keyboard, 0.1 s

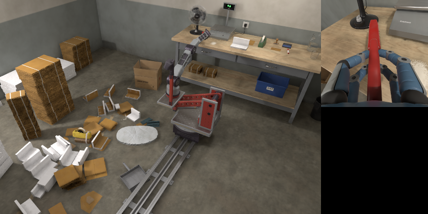R 595 1246 3175, 3 51 86, 100 5 -7, 15, tips 17 -16 146, 18 15 146, -18 4 145, -18 -5 146. Base. Camera 2169, 0 61 79, 100 0 0

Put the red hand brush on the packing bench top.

> f5 x15
